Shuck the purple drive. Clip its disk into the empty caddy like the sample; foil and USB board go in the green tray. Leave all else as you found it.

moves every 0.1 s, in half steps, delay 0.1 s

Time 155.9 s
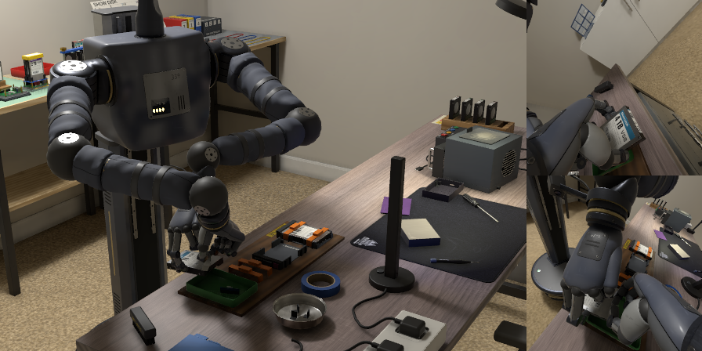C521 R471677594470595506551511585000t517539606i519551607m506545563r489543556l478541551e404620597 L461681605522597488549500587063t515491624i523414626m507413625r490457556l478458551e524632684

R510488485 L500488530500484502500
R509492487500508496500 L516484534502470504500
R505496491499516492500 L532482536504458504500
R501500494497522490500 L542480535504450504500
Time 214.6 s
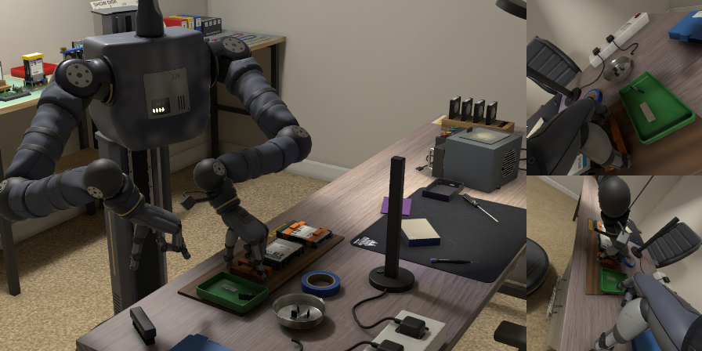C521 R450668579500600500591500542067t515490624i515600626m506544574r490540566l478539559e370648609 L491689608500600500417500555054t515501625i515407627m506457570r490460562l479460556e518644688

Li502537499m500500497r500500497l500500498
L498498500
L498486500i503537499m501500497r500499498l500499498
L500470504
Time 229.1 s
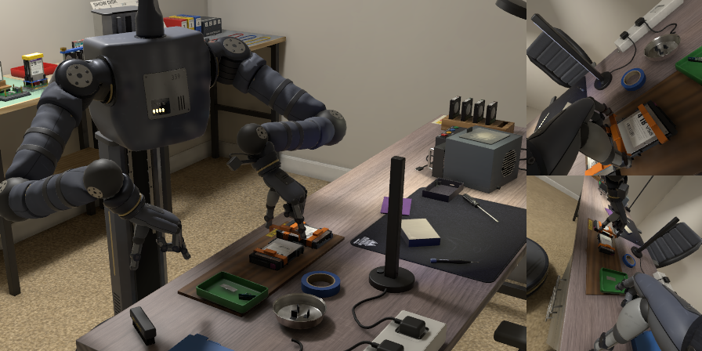C521 R450668579500600500591500542067t515490624i515600626m506544574r490540566l478539559e370648609 L513679640498600501416498554054t515500626i515405627m506457568r490460560l479460554e542642716

Lt500502500i502497499m499494534r500500502l500500501
Lt500509498i505492498m499458553r500500504
Lt500510498i504491498m501444544r500500504l501502503
Li502493498m502453519r500500504l501502503
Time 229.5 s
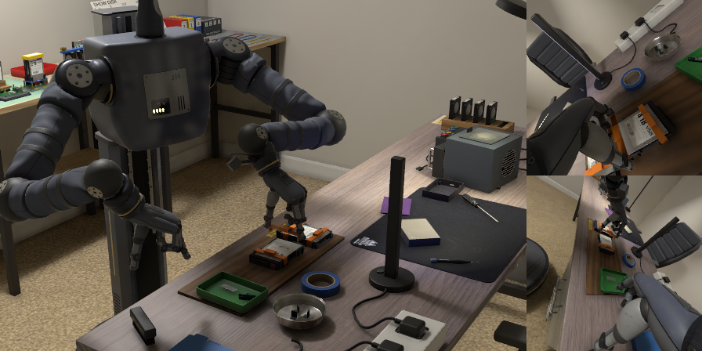C521 R450668579500600500591500542067t515490624i515600626m506544574r490540566l478539559e370648609 L513679640498600501416498554064t515504625i519405627m506448607r490460561l478460555e542642716

Li503493498m500479502r500500502
Li503494498m500487499r500500502l500500501
Ll500499501
hold
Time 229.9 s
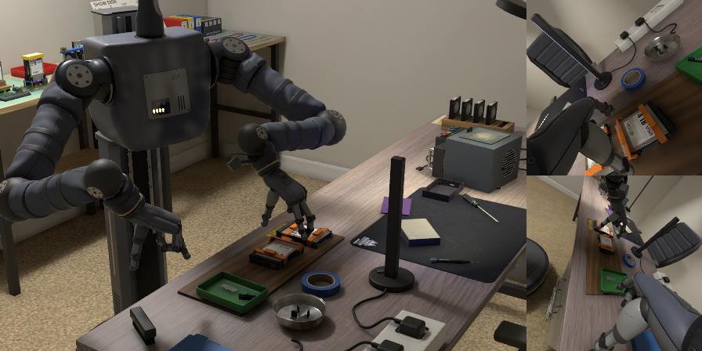C521 R450668579500600500591500542067t515490624i515600626m506544574r490540566l478539559e370648609 L513680640498600501416498554096t515512623i522398626m507401626r490460565l479462558e542642716

Lt500492501i500502500m500503499l500499501
Lt500490502i500504501m500505500
L500502500t500491501i501502500m500505500
Lt500494500m500506500
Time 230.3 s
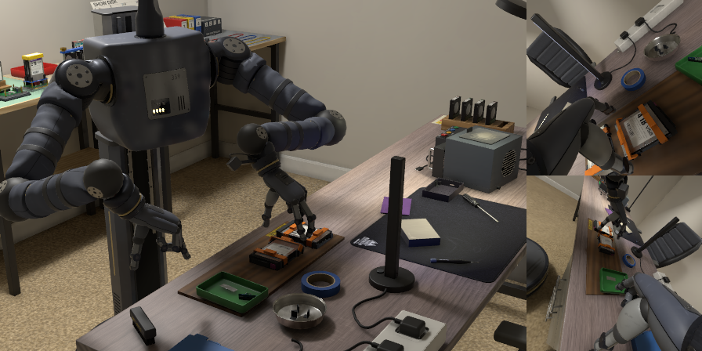C521 R450668579500600500591500542067t515490624i515600626m506544574r490540566l478539559e370648609 L513680640498600501416498554091t515505624i523402627m506398625r490460566l478461559e542642716

L500500500t500496500
Lt500495500i500496498m500505500
Lt500494500i500492498m500505500
Lt500495500m500505500
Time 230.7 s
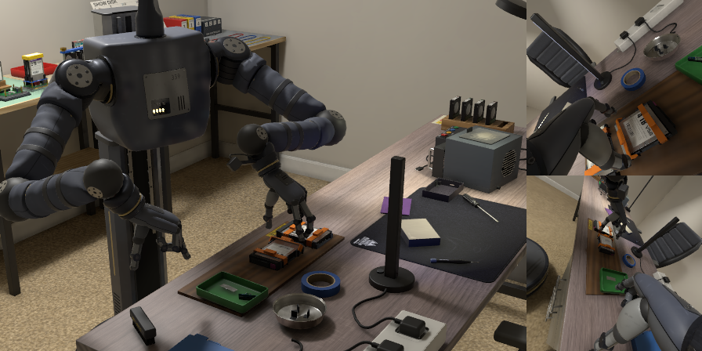C521 R450668579500600500591500542067t515490624i515600626m506544574r490540566l478539559e370648609 L513680640498600501416498554080t515498624i524405627m506404625r490460566l478461559e542642716

Lt500495500i500493498m500505500
Lt500495500m500505500
Lm500505500
Lt500496500m500505500
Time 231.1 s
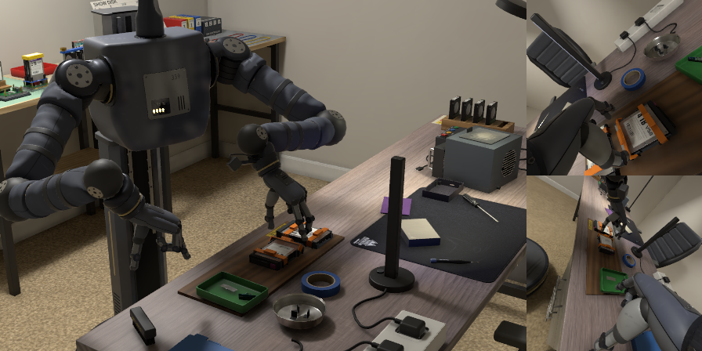C521 R450668579500600500591500542067t515490624i515600626m506544574r490540566l478539559e370648609 L513680640498600501416498554074t515492624i524396625m506410625r490460566l478461559e542642716

Lt500496500m500505500
Lt500496500m500505500
Lm500505500
Lt500497500m500505500
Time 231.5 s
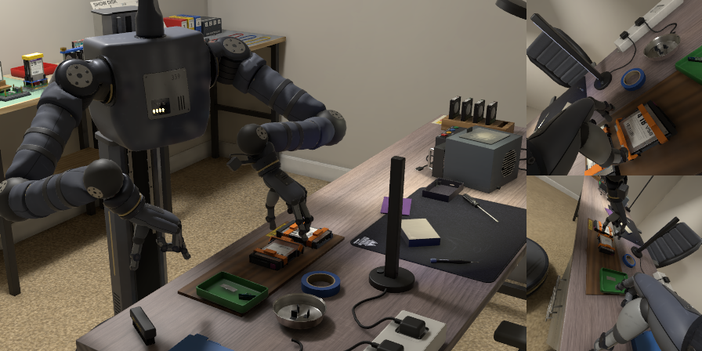C521 R450668579500600500591500542067t515490624i515600626m506544574r490540566l478539559e370648609 L513680640498600501416498554066t515487624i524396625m506417625r490460566l478461559e542642716

Lm500505500
Lt500498500m500505500
Lt500498500m500505500
Lt500498500m500505500
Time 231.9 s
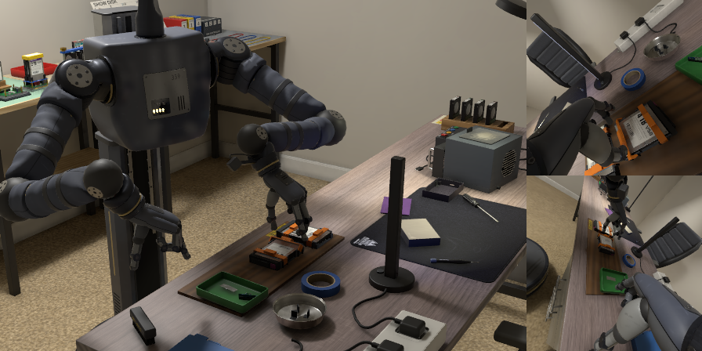C521 R450668579500600500591500542067t515490624i515600626m506544574r490540566l478539559e370648609 L513680640498600501416498554060t515484624i524396625m506423625r490460566l478461559e542642716

Lt500498500m500505500
Lt500498500m500505500
Lt500498500m500505500
Lt500502500m500505500
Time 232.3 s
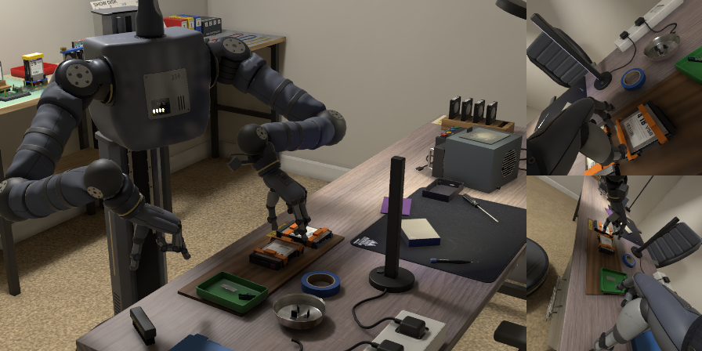C521 R450668579500600500591500542067t515490624i515600626m506544574r490540566l478539559e370648609 L513680640498600501416498554055t515482624i524396625m506430625r490460566l478461559e542642716

Lt500503500m500505500
Lm500505500
Lm500505500
Lt500501500m500505500
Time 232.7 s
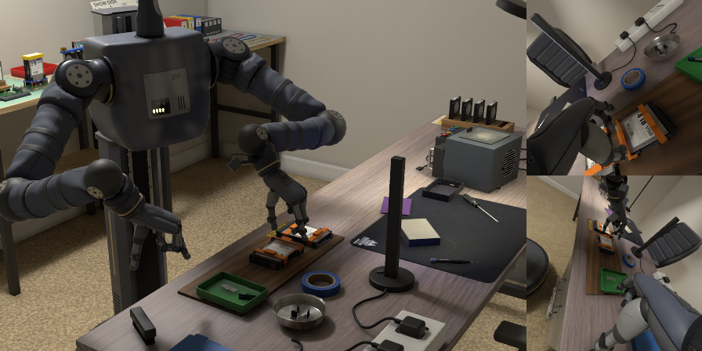C521 R450668579500600500591500542067t515490624i515600626m506544574r490540566l478539559e370648609 L513680640498600501416498554053t515484624i524396625m506436625r490460566l478461559e542642716

Lt500501500m500505500
Lm500505500
Lm500505500
Lm500505500
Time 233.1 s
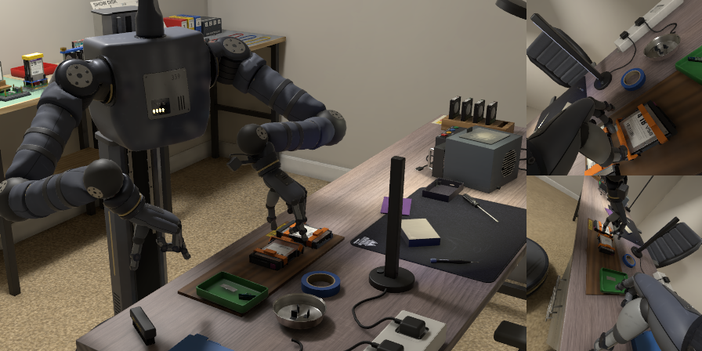C521 R450668579500600500591500542067t515490624i515600626m506544574r490540566l478539559e370648609 L513680640498600501416498554051t515485624i524396625m506443625r490460566l478461559e542642716

Lm500505500
Lt501488499i500506502m500505498r500500499
Lt500498500i500502501m500502500r500501500
Lt500496500i500503500r500500501
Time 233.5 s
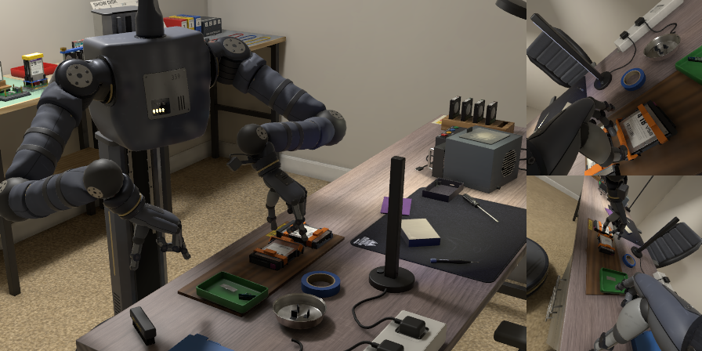C521 R450668579500600500591500542067t515490624i515600626m506544574r490540566l478539559e370648609 L513680640498600501416498554044t515482624i524398625m506449625r490460566l478461559e542642716

Lt499497500i500501499r500500501
Lt500497500i500500499
Lt500497500i501497498
Lt500497500
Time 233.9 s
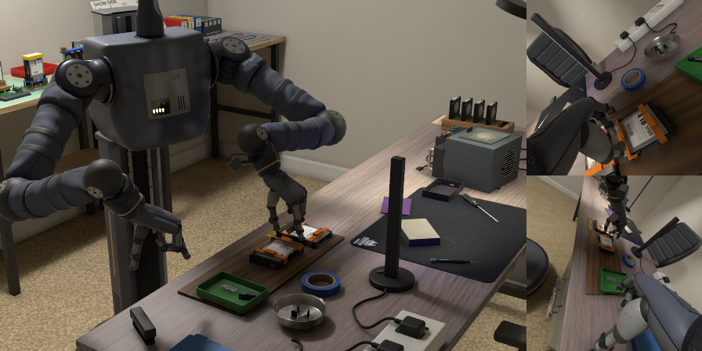C521 R450668579500600500591500542067t515490624i515600626m506544574r490540566l478539559e370648609 L513680640498600501416498554035t515477624i523405627m506449625r490460567l478461559e542642716

Lt500496500i500491498
Lt500496500
Lt500496500i500493498
Lt500497500
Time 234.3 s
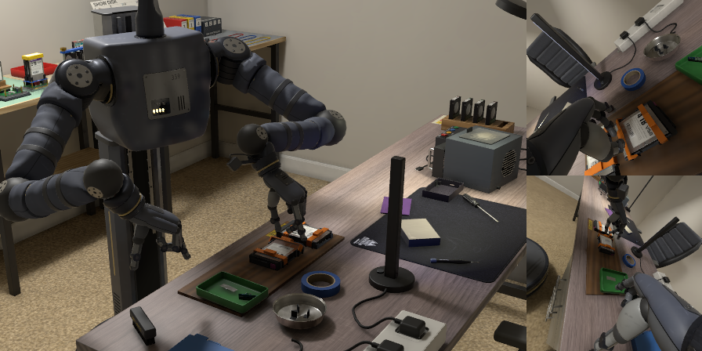C521 R450668579500600500591500542067t515490624i515600626m506544574r490540566l478539559e370648609 L513680640498600501416498554034t515473624i523399626m506449625r490460567l478461559e542642716

Lt500497500
Lt500497500
hold
Lt500498500
Lt500498500
Lt500498500
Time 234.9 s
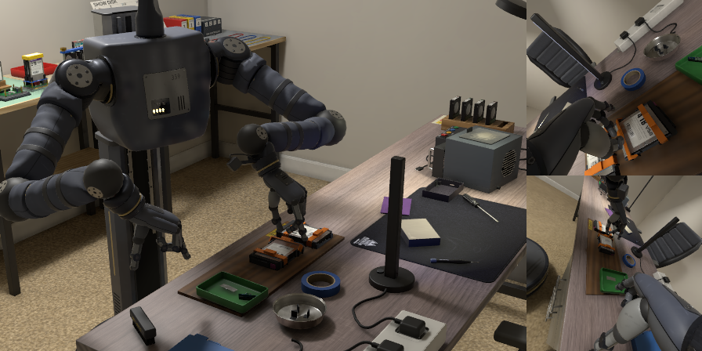C521 R450668579500600500591500542067t515490624i515600626m506544574r490540566l478539559e370648609 L513680640498600501416498554030t515468624i523397625m506449625r490460567l478461559e542642716

Lt500497500
hold
L500502500t499498500
Lt499498500
Lt500498500
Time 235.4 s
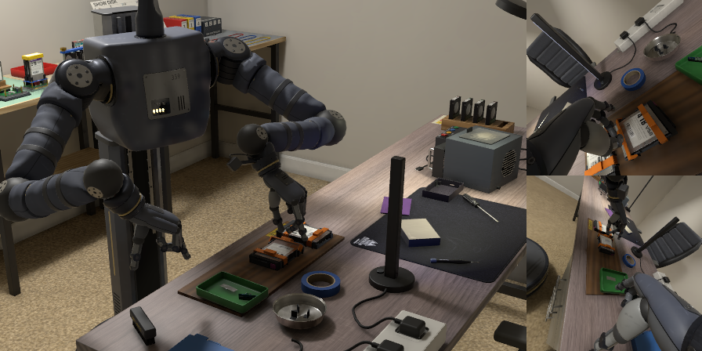C521 R450668579500600500591500542067t515490624i515600626m506544574r490540566l478539559e370648609 L513680640498600501416498554027t515465624i523397625m506449625r490460567l478461559e542642716

L500502500t500497500
hold
L498502502t500497500
Le502494500
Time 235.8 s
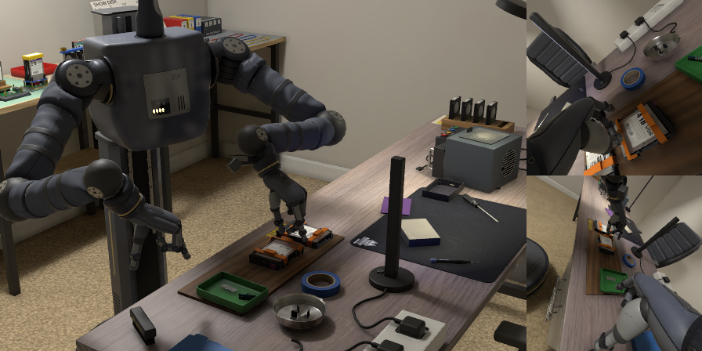C521 R450668579500600500591500542067t515490624i515600626m506544574r490540566l478539559e370648609 L513680640498600501416498554024t515462624i523397625m506449625r490460567l478461559e542643716

L500502500t500497500
Lt500497500
Lt500496499i500501500m500502499
L500502500t503477489i500514503m499512493r500500498l501500499
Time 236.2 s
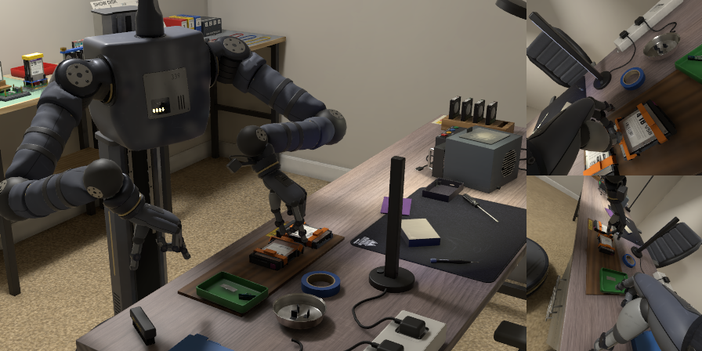C521 R450668579500600500591500542067t515490624i515600626m506544574r490540566l478539559e370648609 L513681640498600501416498554022t515459625i523397625m506449626r490460567l478461559e542642716

Lt500498500i500501500m500501500r500500499l501500500
L498502502i500497498m499500500
Lt497504502i500493497r500500501l500500501
L500502500i500495498
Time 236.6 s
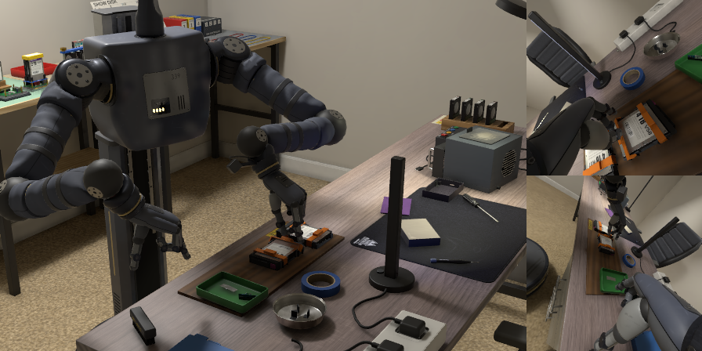C521 R450668579500600500591500542067t515490624i515600626m506544574r490540566l478539559e370648609 L513681640498600501416498554013t518455624i523405627m507450625r490460566l479461559e542642716

hold
Li501496498
Lt498499499i501493498m500502499r500500499
Lt498498499r500500497l500500498
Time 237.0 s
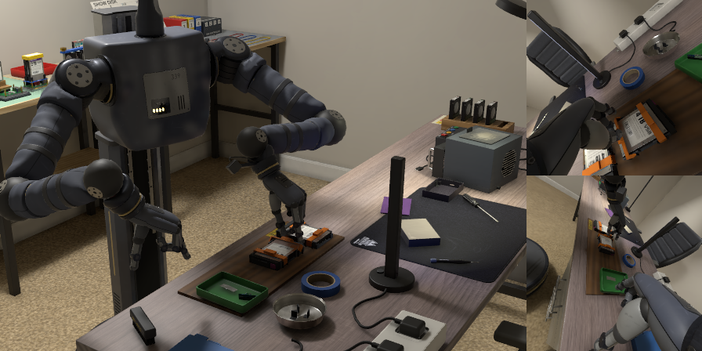C521 R450668579500600500591500542067t515490624i515600626m506544574r490540566l478539559e370648609 L513681640498600501416498554014t517456624i523405627m506450625r490460566l479461560e542642716

Ll500500497
Li500496499r500500497
Lr500499498l500499498
Lr500499498l500499498
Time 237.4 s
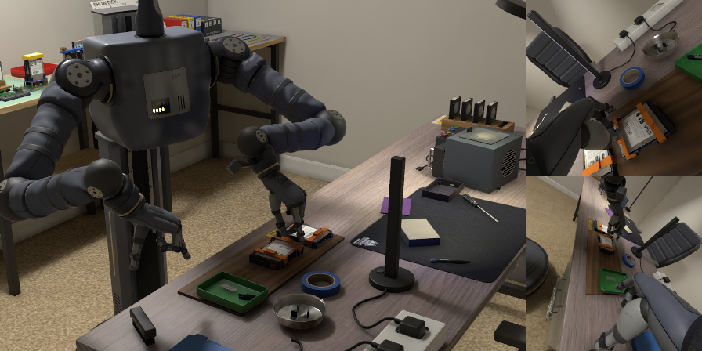C521 R450668579500600500591500542067t515490624i515600626m506544574r490540566l478539559e370648609 L513681640498600501416498554015t517455624i524400626m506450625r490460563l479461557e542642716

Lr500499498
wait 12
Lt499500499m500501499
hold
hold
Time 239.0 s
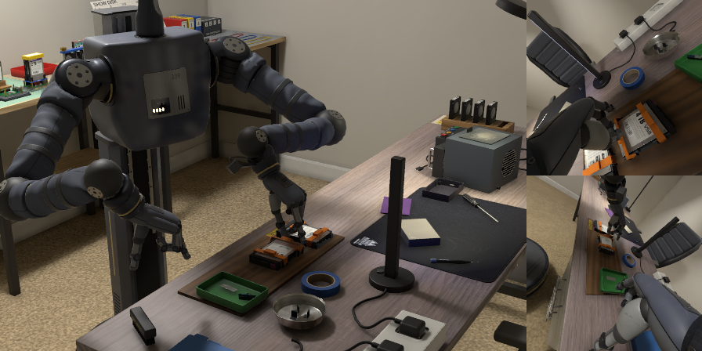C521 R450668579500600500591500542067t515490624i515600626m506544574r490540566l478539559e370648609 L513681640498600501416498554016t517455623i524398626m506450625r490459561l478460555e542642716

hold
hold
hold
Lt498499500
Lm500501500
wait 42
L500492500t499500499
L500486500t498506501i500507502m500494501r500500501l501500501
L500484502t498517502i500516502m500483501r500500502l500500502
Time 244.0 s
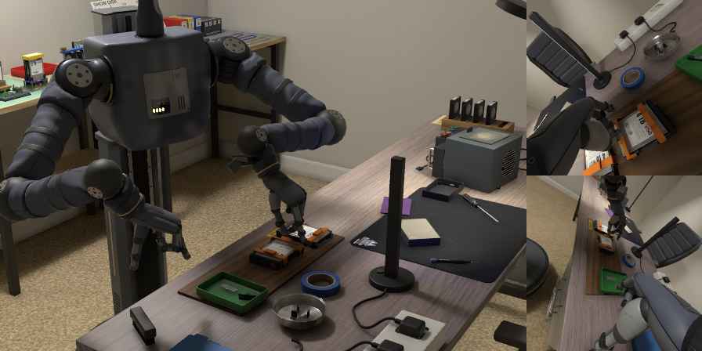C521 R450668579500600500591500542067t515490624i515600626m506544574r490540566l478539559e370648609 L513680640498600500416498554017t517456623i524399626m506450625r490459561l478460555e542642716

L500486502t498523501i500524499m501478500l500500503
L500490500t499519500i500516498m500482499r500500502l500500502
Li500509498r500500502l500500502
hold
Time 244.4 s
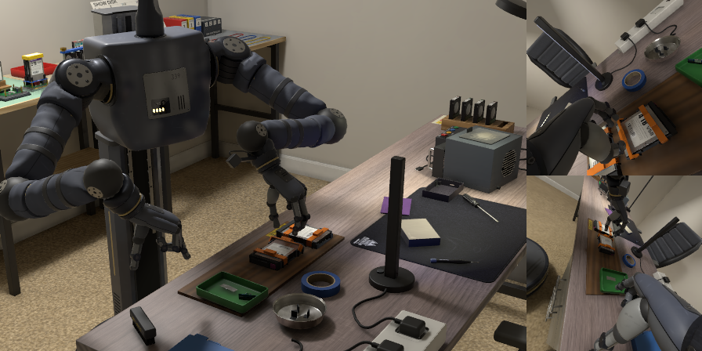C521 R450668579500600500591500542067t515490624i515600626m506544574r490540566l478539559e370648609 L513678640498600501416498554039t515478624i524423626m507427625r490459563l478460558e543641716

Lr500500502l500501501
hold
Lt500504501i499496501m500505498
Lt500513502i497486502m499519487
Lt500523501i495476500m499526471r500501500
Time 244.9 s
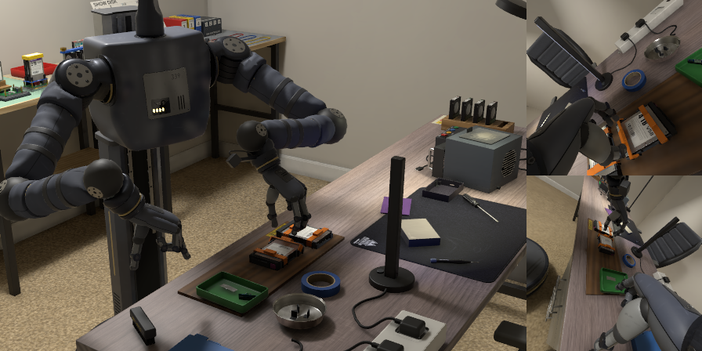C521 R450668579500600500591500542067t515490624i515600626m506544574r490540566l478539559e370648609 L513678640498600501416498554043t515483625i523422626m506429623r490459566l478461559e543641715

Lt501525498i494476497m500523457l501500500
Lt501518497i495485496m501512469
hold
Lt500503499m500501494
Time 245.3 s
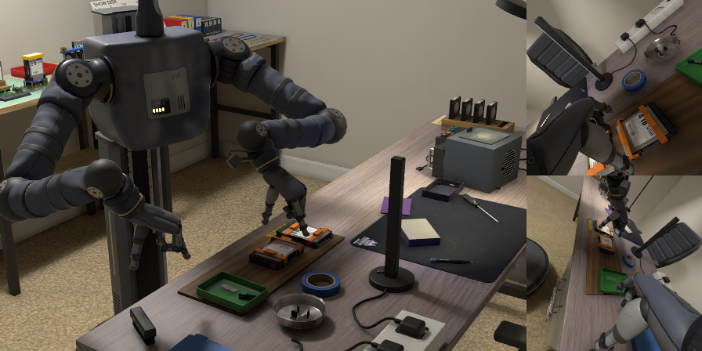C521 R450668579500600500591500542067t515490624i515600626m506544574r490540566l478539559e370648609 L513678640498600501416498554069t515511624i516396625m506457579r490460566l479461559e543641715

Lm500499496
L500502502498500502500t499498501i499500500m500499497
L503512506487500508500t500498501
L507522507476502515500i500499500
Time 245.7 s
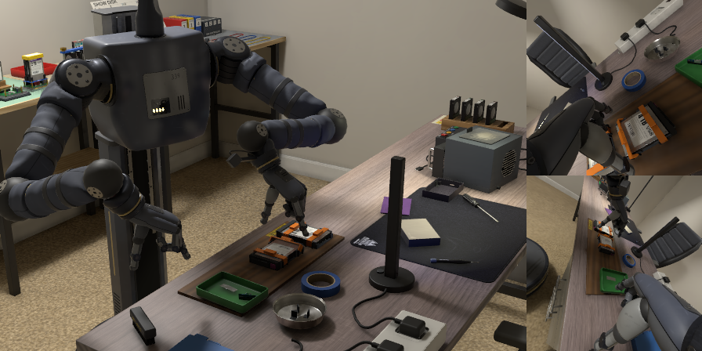C521 R450668579500600500591500542067t515490624i515600626m506544574r490540566l478539559e370648609 L513678640497600499416498554070t515511623i515397625m506456575r490460566l479461559e543641716

L507528509472502515500
L505526507475502513500
L502522504487502508500
L500520502
